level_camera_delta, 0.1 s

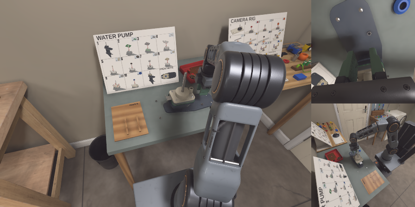R 225 496 523, -2 100 0, 11 0 -99, 26. Base. Head -14 49. Camera 590, 0 75 66, 100 0 0

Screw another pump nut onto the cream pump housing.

R516522487500538499500
